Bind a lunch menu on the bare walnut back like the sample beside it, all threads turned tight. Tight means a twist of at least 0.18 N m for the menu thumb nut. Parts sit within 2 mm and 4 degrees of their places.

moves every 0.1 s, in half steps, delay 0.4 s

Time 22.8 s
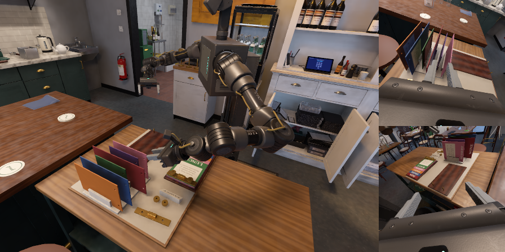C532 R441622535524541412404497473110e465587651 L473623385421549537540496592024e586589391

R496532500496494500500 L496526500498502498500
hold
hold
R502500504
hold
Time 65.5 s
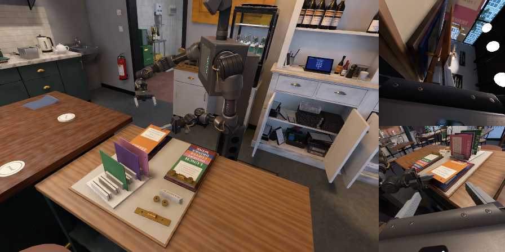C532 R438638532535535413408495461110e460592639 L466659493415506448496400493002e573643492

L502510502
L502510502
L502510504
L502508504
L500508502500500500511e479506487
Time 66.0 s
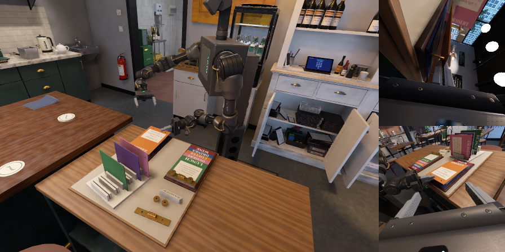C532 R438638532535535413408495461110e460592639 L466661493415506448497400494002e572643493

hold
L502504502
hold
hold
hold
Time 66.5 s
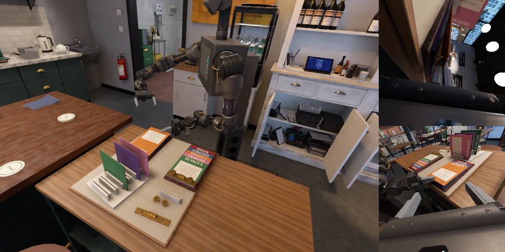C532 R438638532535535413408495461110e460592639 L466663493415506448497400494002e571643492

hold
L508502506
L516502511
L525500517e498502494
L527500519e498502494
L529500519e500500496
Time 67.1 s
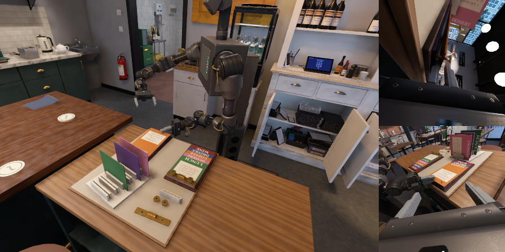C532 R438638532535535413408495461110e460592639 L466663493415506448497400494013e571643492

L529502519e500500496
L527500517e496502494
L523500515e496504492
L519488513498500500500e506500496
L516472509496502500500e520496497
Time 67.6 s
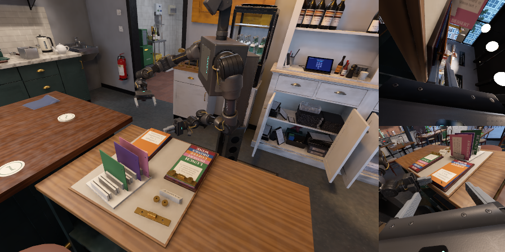C532 R438637532535535413408495461110e460592639 L473663497415506448497400494013e574642493

L518450507492506500500e540492490
L524434503488512498511e553490478
L528426491480518497500e562490454
L527428477472522497500e553494424
L520440461468524497500
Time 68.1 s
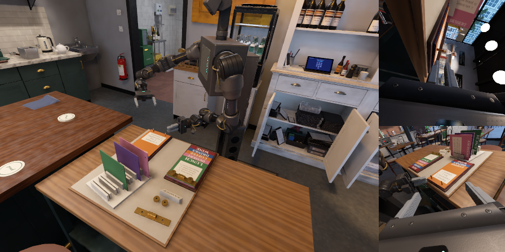C532 R438638532535535413408495461110e460592639 L477659499414505448496400496013e579641493

L514454451466526497500
L508466444466528497500
L506474438466526495500
L503478434468526495500
L503482432468526495500
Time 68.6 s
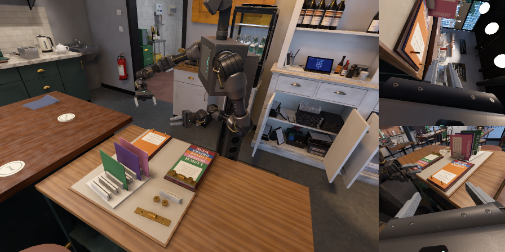C532 R438637532535535413408495461110e460592639 L482643494407500463494402517024e593639474

L501486432466526495500
L501490430466524495500
L501490428468524495500
L501492428468524495500
L501492430468526495500
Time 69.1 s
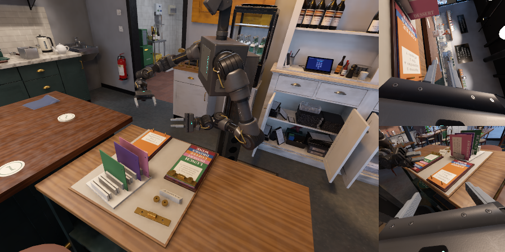C532 R438638532535535413408495461110e461592639 L483636477401496486497411545024e593631438

L501494430468526493500e451390366
L501494428468524493500e445382378
L499494428468524493500
L499494428468524493500
L501496428468524493500
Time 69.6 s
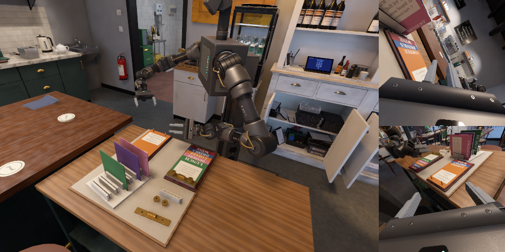C532 R438638532535535413408495461110e461592639 L482634458400500509506427568024e587610405

L501496426466524493500
L501498426466524491500
L499498428468524491500
L497498428468524493500
L497498428468524493500
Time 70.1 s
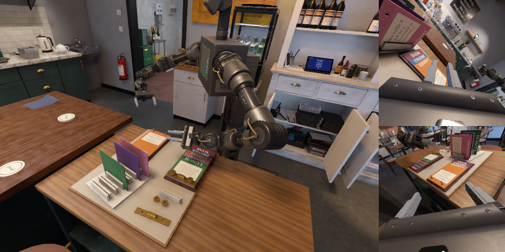C532 R438638532535535413408495461110e461592639 L482633439405511528519448583024e575579384

L497500428466524491500
L495502428466524491500
L493504432468524493500
L489506434468524493500
L486508439470522493500
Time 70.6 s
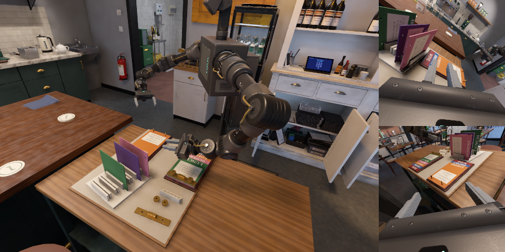C532 R438638532535535413408495461110e461592639 L480632420414527542535471589024e564553378

L480514453472520493500
L479518467476518493500
L477516483482512495500
L480514495488508496500
L490510504
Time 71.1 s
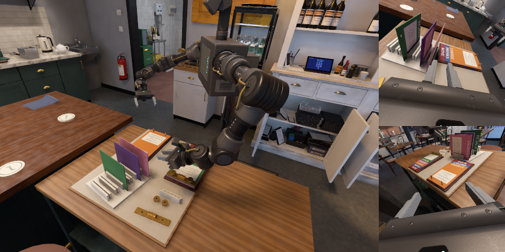C532 R438638532535535413408495461110e461592639 L476634401426546549553494585024e559543378

hold
hold
hold
L497508514
L483520523
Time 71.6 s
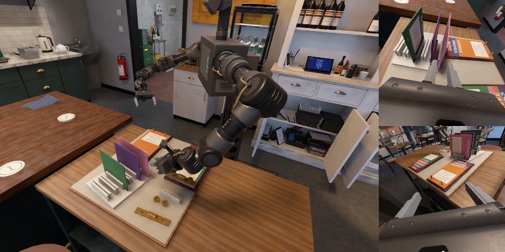C532 R438638532535535413408495461110e461592639 L471638398431553550558500581024e560547378

L473530529
L469534529e523622513
L471530529e507610516
L475522527e497592516
L489514516e494562512
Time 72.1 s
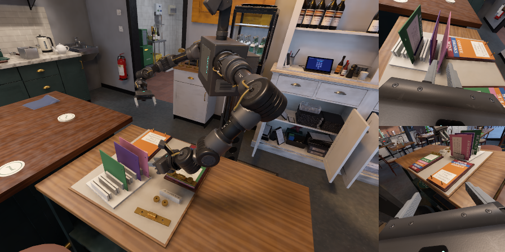C532 R438638532535535413408495461110e461592639 L467642402431553550559500581024e563557378

L498504506
hold
L506500502500498500476
hold
hold
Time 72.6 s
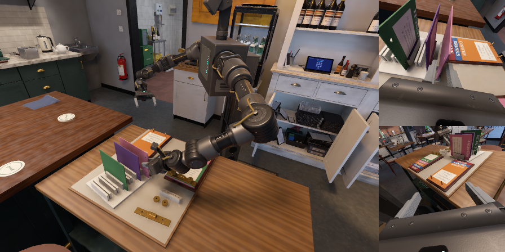C532 R438638532535535413408495461110e461592639 L461647406431553550559500581024e564571380

L506498502498500500500
hold
hold
hold
hold
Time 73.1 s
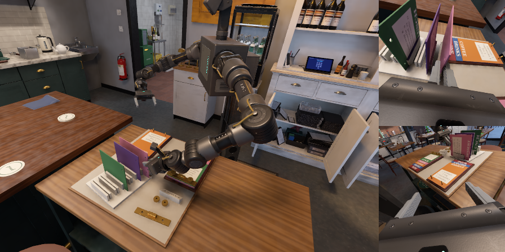C532 R438638532535535413408495461110e461592639 L461647406431553549558500581003e564571380

hold
hold
L508498504
L510498504
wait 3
L508484504
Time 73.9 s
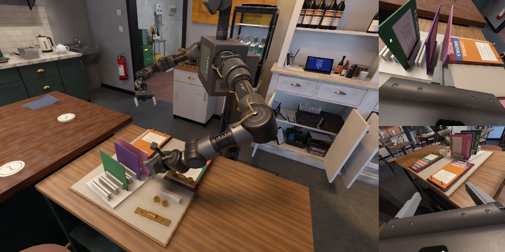C532 R438638532535535413408495461110e461592639 L461647406431553549558501582002e565571380

L508468504
L510448502
L510438504500502500500
L510430504
L508430506
L508438502
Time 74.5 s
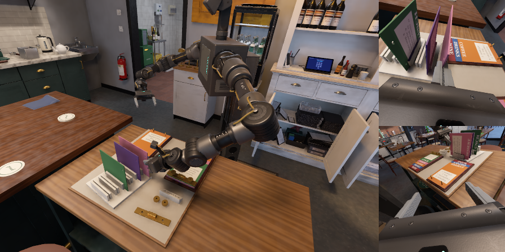C532 R438638532535535413408495461110e461592639 L461643406431553549558500582002e564565379

L506452502
L508470504
hold
L508498504
hold
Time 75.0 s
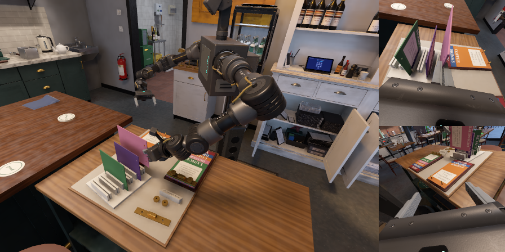C532 R438638533535535413408495461110e461592639 L461628406431553549558500581002e559544378

hold
L509478514504498502500
L507458524508494502500
L506450540514490505500
L504458552522486507500
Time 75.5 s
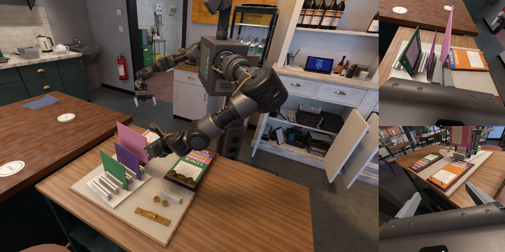C532 R438638532535535413408495461110e461592639 L461626406431553550558500581002e559543378

L504472560528480509500
L504486562530478509500
L504498562532476509500
L502506562532476509500
L502510562532476509500
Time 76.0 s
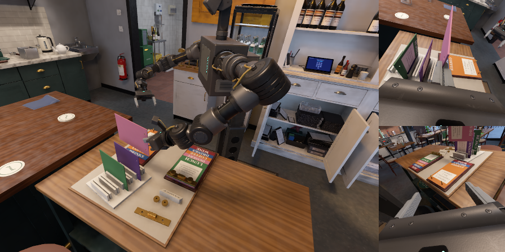C532 R438638533535535413408495461110e461592639 L461617414425545549551491586002e560538379

L504512562532476509500
L507514564532476509500
L507516564532476509500
L504518562530478509500
L504520560530478509500
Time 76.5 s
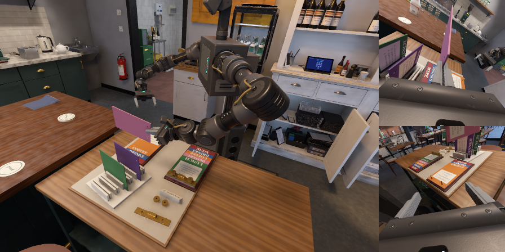C532 R438638532535535413408495461110e461592639 L461617429412525540532467589002e564557378

L504522560530476509500
L506522560532474509500
L506520562532474507500
L508520562532476507500
L509520564532476507500
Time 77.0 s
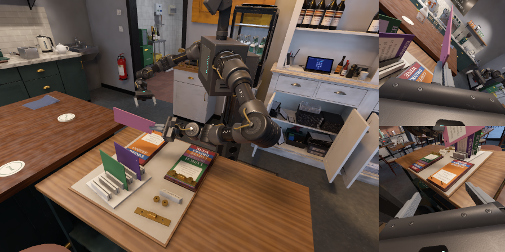C532 R438638532535535413408495461110e461592639 L462621443404511528518447583002e571590387

L508522562530476507500
L508522562530476507500
L508522562532474507500
L510522562532474507500
L510522562530476505500
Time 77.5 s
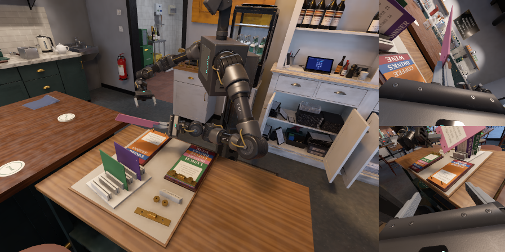C532 R438638532535535413408495461110e461592639 L463627458400500505504424565002e578622413

L510524562530476505500
L510526562532476505500
L512528560532476505500
L510530558530476505500
L510536558530474505500
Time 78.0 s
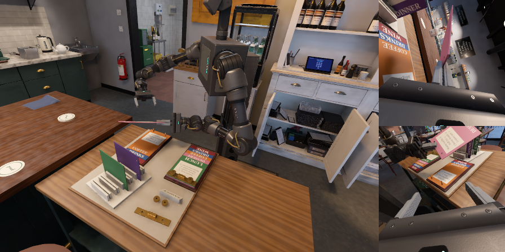C532 R438638532535535413408495461110e460592639 L465632471401497484496411545002e582639448

L510542556532474505500
L508550552530476505500
L504556544528478505500e467498579
L501564530524482505500e454504546
L499566516518486503500e447510516
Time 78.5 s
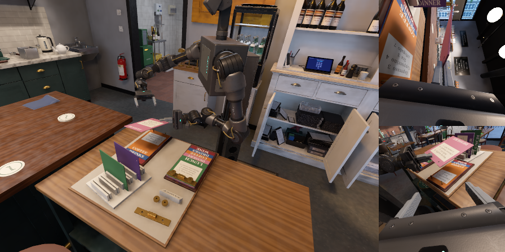C532 R438638532535535413408495461110e460592639 L467639486407500462493402517002e583642480

L498554502510492502500e456510500
L498540498506496502500e466510489
L500520498e475508487
L502508502
hold
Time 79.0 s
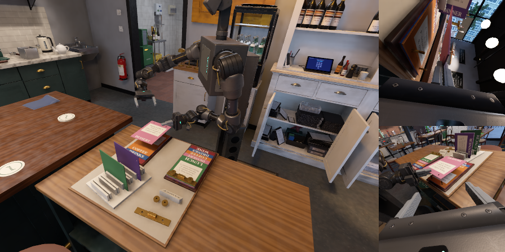C532 R438638532535535413408495461110e460592639 L467654494415506449496400495002e575642493

hold
hold
hold
hold
L500502502
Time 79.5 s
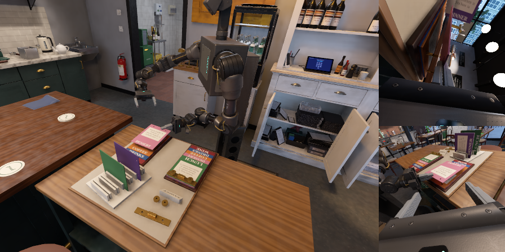C532 R438638532535535413408495461110e460592639 L467658493415507448496400493002e573643492

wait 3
L502504502
L500508502
L500512502
L500512504
L502512504
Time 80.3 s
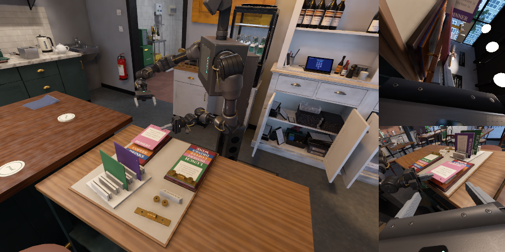C532 R438638532535535413408495461110e460592639 L467658493415507448496400493002e573643492

L502510502
L502510502
L502510502
L502512502
L502510502500500498511
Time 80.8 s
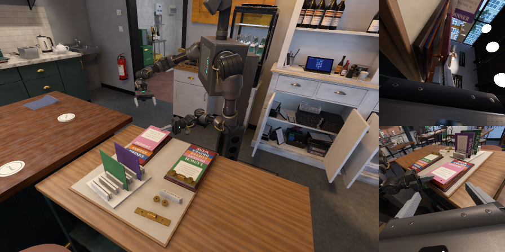C532 R438638532535535413408495461110e460592639 L466661493415507448496400493002e573643492

hold
L500502504500500500500
hold
hold
hold
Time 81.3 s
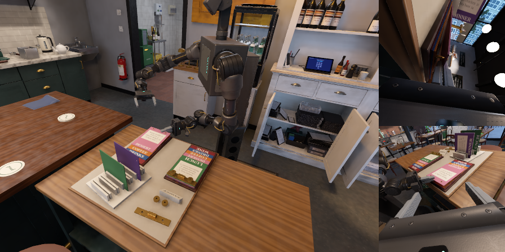C532 R438638532535535413408495461110e460592639 L466663493415508448495400493013e572643493

hold
L508500508e490504492
L516500511e492504490
L525500515e498502494
L529500517e498502494
L531500519e498500496
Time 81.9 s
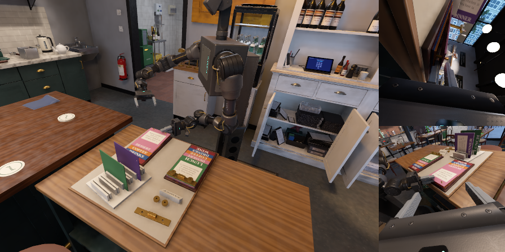C532 R438638532535535413408495461110e460592639 L467663493415507448496400493013e572643493

L529502519e496502494
L527502519e498502498
L525500515
L519488513498500500500
L514472509496502500500e512498498
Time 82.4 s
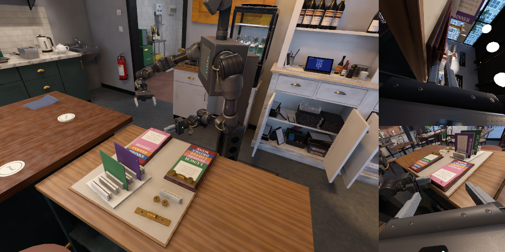C532 R438638532535535413408495461110e460592639 L474663497415507448496400493013e574642492

L514452505494504500500e528494495
L516436499490508500511e544490488
L515424485480514501500e553492464
L513418469472520501500e541500426
L508426452468522501500
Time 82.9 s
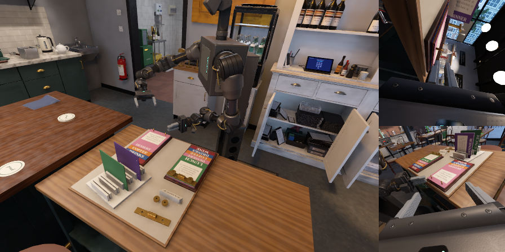C532 R438638532535535413408495461110e460592639 L477657499414507449495400495013e579641493

R502500502 L502438440468524501500
L495452430466524501500
L493460426466524501500
R504502502 L491468422466524499500
L491472422468524499500
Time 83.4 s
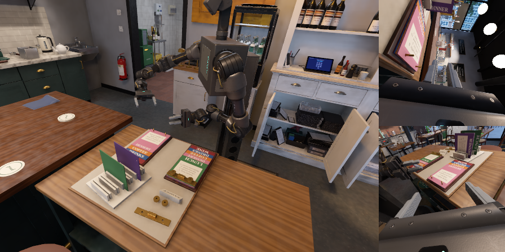C532 R438637532535535413408495461110e460592639 L479639490407497462496401517024e590640475

L491474418466524499500
L491478418468524497500
L491480418468522495500
L493482420468522495500e460404343
L493482420466524495500
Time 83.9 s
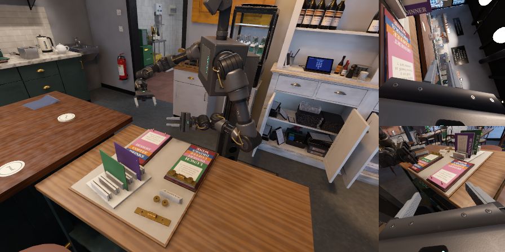C532 R438638532535535413408495461110e461592639 L477631470402490485502410544024e589633438

L493484420466524495500
L493488420468522493500
L495490420468522493500
L495490418468522493500
L495492420468522493500
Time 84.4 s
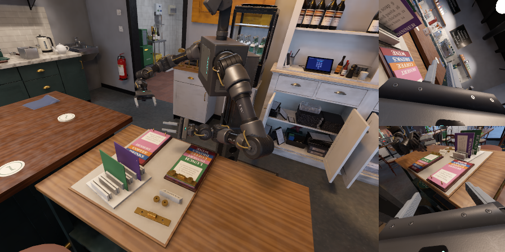C532 R438638532535535413408495461110e461592639 L474626447401494510512428569024e582609401

L495494418468522491500
L495496418468522491500
L493496418468522491500
L491500418468522491500
L489504418466522491500
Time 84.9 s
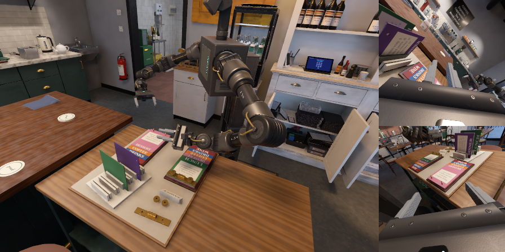C532 R438638532535535413408495461110e461592639 L472624428404504528521446582024e572575382

L489508420466522489500
L489510420468522489500
L487512422468520489500
L485516431470518491500
L486516439472518493500
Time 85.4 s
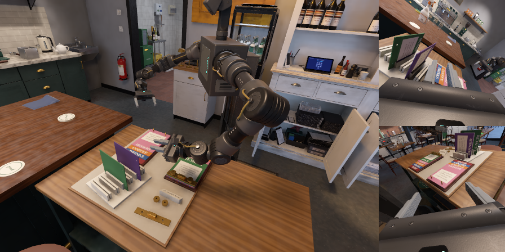C532 R438638532535535413408495461110e461592639 L468624407412521542535469588024e563553378

L488518450476516493500
L488516456478514493500
L489518462480512493500
L485520465482510493500
L481526471482510493500
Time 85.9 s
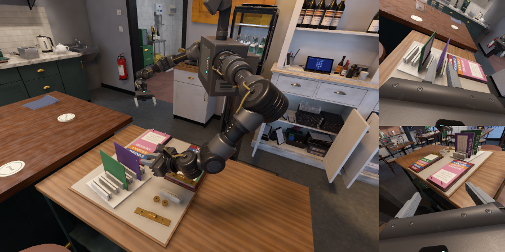C532 R438638532535535413408495461110e461592639 L463628389422539549548488587024e562552378

L475530481484510495500
L474530495488510494500
L478526507492506496500
L492514508494502496500
L504506508
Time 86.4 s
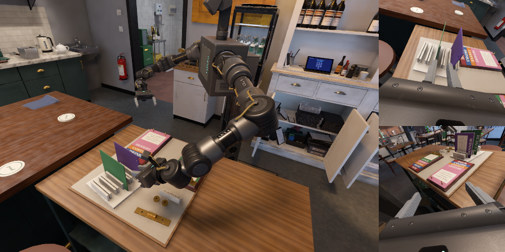C532 R438638532535535413408495461110e461592639 L455635378429550550557499582024e560567379

hold
R504500504
hold
L502508508
L491520518
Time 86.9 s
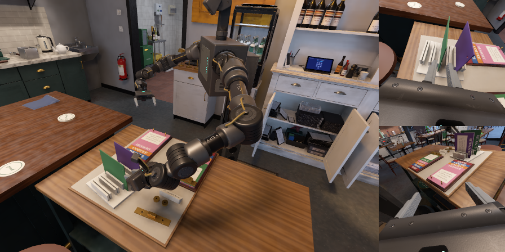C532 R438638532535535413408495461110e461592639 L452638379431553550559500581024e554572380

L479530527
L471536533500498502500
L469534535
L475530531
L485520521
